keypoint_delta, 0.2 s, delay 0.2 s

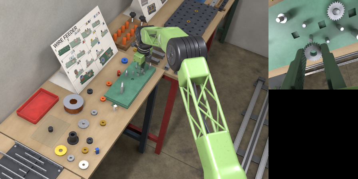R 153 1276 1361, 0 100 -1, 57 1 82, 28. Base. Camera 1352, 7 72 69, 100 -9 0

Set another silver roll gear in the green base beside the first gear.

R521516557507500510492499495 B500500500
